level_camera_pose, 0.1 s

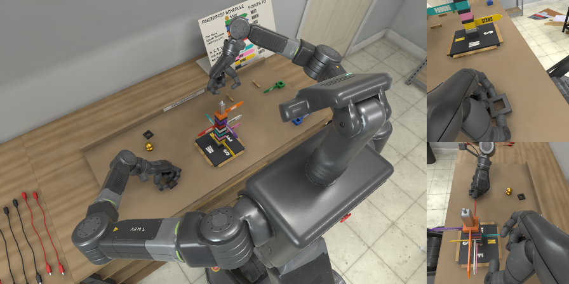R 55 744 683, 32 86 -39, -94 27 -19, 25, tips 16 19 106, 17 75 108, 6 43 72, -10 41 62, -21 39 57. L -154 990 429, 30 90 -33, -74 0 -67, 17, tips 17 -24 106, 17 -68 107, 6 -44 71, -9 -40 63, -21 -39 57. Base. Camera 1004, 1 85 53, 100 -1 0
R514686421532586461406527481025t500500500i500500500m500500500r500500500l500500500 L462748357530590467426500433017t500500500i500500500m500500500r500500500l500500500 B500500500

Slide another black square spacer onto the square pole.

R523687426530583453409539510025t500499500i499500500m500500501r500500502l500500502 L463739359527589464430493429002t500492498i501509498m500500498r500500498l501499498
